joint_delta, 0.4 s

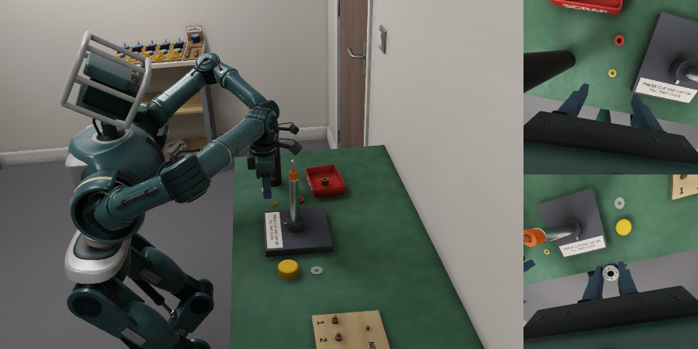R joints 126 29 -109 95 -59 88 -120, 443 -108 245, 0 0 -100, 1 -100 0, 26. L joints 119 38 -120 102 -69 76 -124, 456 178 136, -1 0 -100, 1 -100 0, 76. Torso joints 322. Base. Camera 463 -1280 1015, -2 85 -52, 100 -2 -8

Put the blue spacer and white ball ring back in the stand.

R490367530309522557463474 L416491461509419408528500 B500500500
